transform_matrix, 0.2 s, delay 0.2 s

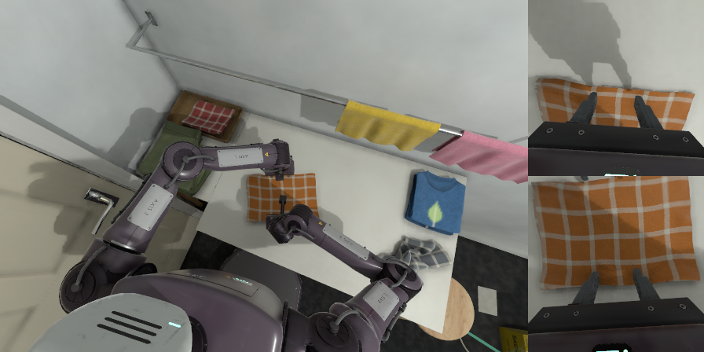R 359 -81 43, 35 9 -93, 24 -97 0, 55. L 528 -38 41, 7 2 -100, 23 -97 0, 60. Base. Camera 215 -129 988, 29 16 -94, 23 -97 -9
right matrix: 0.908 0.238 0.345 0.359 0.222 -0.971 0.086 -0.081 0.356 -0.001 -0.935 0.043; gripper: 0.055
left matrix: 0.969 0.234 0.073 0.528 0.234 -0.972 0.018 -0.038 0.075 -0.001 -0.997 0.041; gripper: 0.060
base: 0.000 0.000 0.000

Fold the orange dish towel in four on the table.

right matrix: 0.908 0.238 0.346 0.359 0.222 -0.971 0.086 -0.081 0.356 -0.002 -0.934 0.037
left matrix: 0.969 0.235 0.073 0.528 0.234 -0.972 0.019 -0.038 0.076 -0.001 -0.997 0.035
